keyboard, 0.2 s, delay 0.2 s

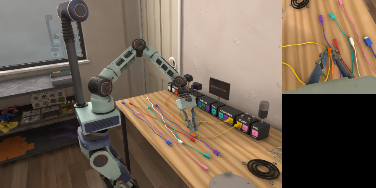R 263 639 1043, 19 87 -46, -93 0 -38, 19. Base. Camera 685, -2 36 93, 100 6 0

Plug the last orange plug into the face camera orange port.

> f4
